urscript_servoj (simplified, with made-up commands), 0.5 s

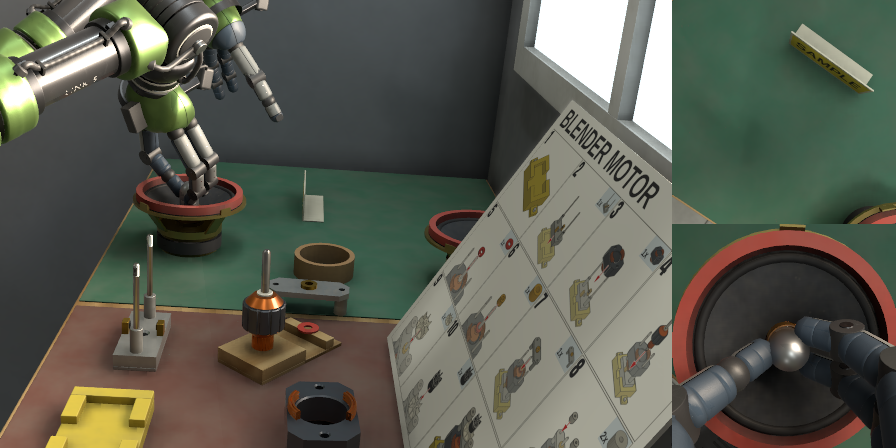R joints -50 30 77 36 -90 85, 446 298 78, 27 22 -94, 79 -61 9, 12, tips 0 -14 144, 12 15 146, -12 15 146. L joints 42 11 116 46 -104 91, 503 480 151, 37 22 -90, 52 -85 0, 126, tips 0 78 144, 12 -76 145, -12 -77 145. Torso joints 600. Base. Camera 602 -754 437, 3 94 -35, 100 0 7
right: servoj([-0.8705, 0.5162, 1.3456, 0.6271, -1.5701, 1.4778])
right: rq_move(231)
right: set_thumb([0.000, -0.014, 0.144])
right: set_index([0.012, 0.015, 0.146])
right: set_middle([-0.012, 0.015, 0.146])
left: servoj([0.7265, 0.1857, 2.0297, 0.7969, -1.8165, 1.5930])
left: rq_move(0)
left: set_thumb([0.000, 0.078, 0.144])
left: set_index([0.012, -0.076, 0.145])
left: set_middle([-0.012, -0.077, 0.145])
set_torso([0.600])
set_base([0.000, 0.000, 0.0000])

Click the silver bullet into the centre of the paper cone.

right: servoj([-0.8701, 0.5187, 1.2926, 0.6281, -1.5295, 1.4478])
right: rq_move(254)
right: set_thumb([0.000, 0.020, 0.123])
right: set_index([0.012, -0.016, 0.129])
right: set_middle([-0.012, -0.015, 0.129])
left: servoj([0.7264, 0.1880, 2.0246, 0.7966, -1.8153, 1.5919])
left: rq_move(1)
left: set_thumb([0.000, 0.077, 0.144])
left: set_middle([-0.012, -0.076, 0.146])
set_base([0.000, 0.000, -0.0004])
